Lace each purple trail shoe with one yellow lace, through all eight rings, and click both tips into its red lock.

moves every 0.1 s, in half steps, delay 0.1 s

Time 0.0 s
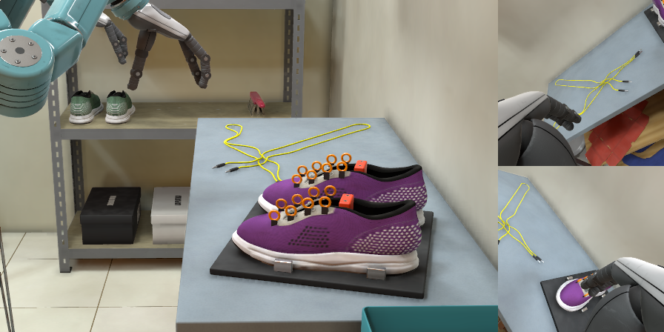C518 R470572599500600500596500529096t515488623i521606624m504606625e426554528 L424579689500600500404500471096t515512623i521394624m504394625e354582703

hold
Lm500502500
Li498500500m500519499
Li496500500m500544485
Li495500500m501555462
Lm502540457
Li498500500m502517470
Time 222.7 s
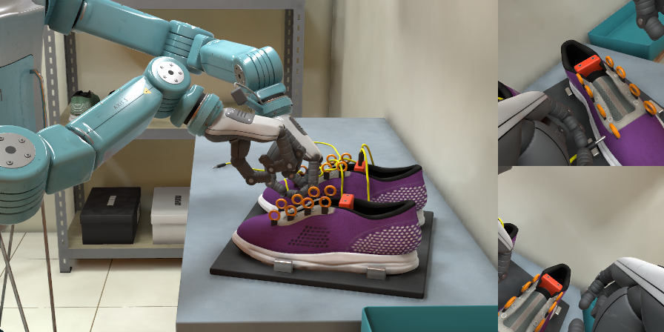C518 R515599545534594505592468478006t517532607i518563608m507543574e432577488 L521616573476594477405482527000t518463606i522447608m507455562e474567657

R506534550498500509500
R509532543 Li501505497
R509530537
R507530527
R504528516
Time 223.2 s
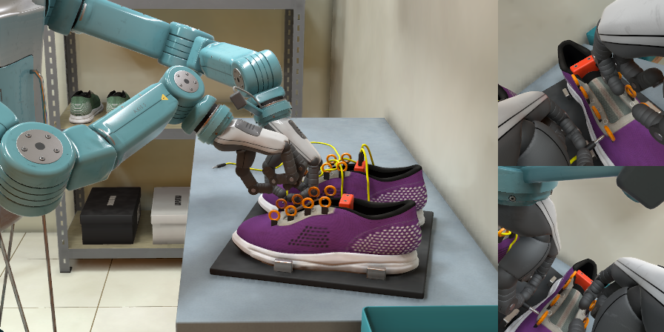C518 R517608557529596504594473478006t517532607i518563608m507543574e436579500 L521616572476594477405483527000t518463607i519447608m507455562e475568655

R502522508
R501514504
R500506502
hold
hold
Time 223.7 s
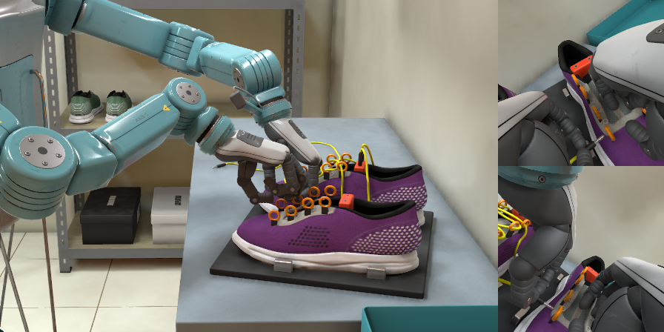C518 R517612558529596504594473478006t517532607i518563608m507543574e436581503 L521616572476594477405483527000t518463607i519447608m507455562e475568655

R500502502 L501500496498504500500
R503504503 L500500490496510501500
R503508505 L496500484
R502510508 L495500481500504500500
R502510508 L495498481500502500500
R501510504 L495498481
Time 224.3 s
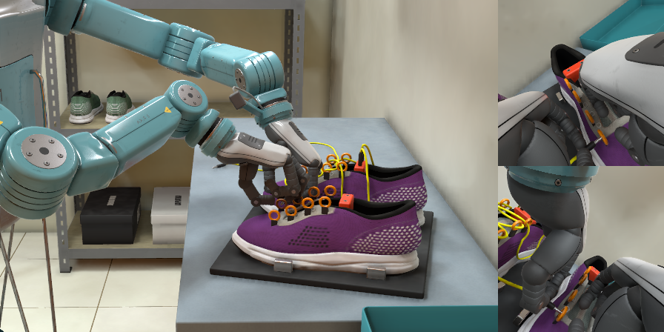C518 R518613559529596504594473478006t517532607i518563608m507543574e436581504 L520616569475594476407483531000t518463607i519447608m507455562e475568654

R500508502e500498500 L497498486
R500506502e502496500 L498500490
hold
hold
hold
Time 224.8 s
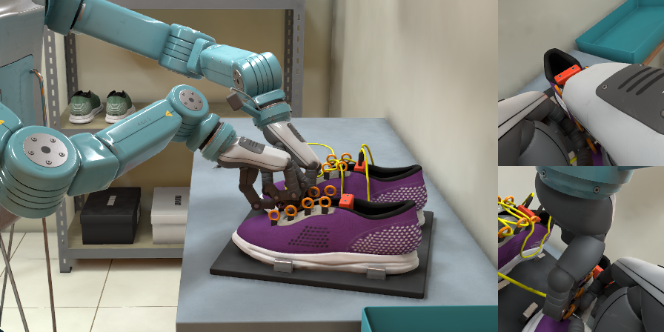C518 R518615560529596504594473478006t517532607i518563608m507543574e436581505 L519616566475594476407483532000t518463607i519447608m507455562e475569651

Rt500503500i500497500
Rt500505500i500495500
Ri500495500
Ri500495500
Ri501495500
Rt500501500i501494500
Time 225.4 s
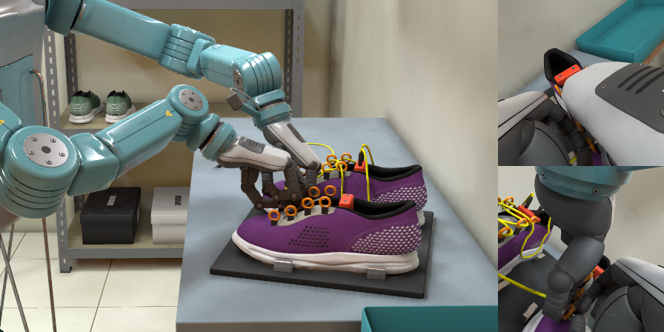C518 R518615560529596504594473478000t517537607i518557608m507543574e436581505 L519616566475594476407483532000t518463607i519447608m507455562e475569651

Rt500502499i501495499
Rt500503499
Rt500504500
Rt501503498i501496498m500500499
Rt501506495i501492495m500500497
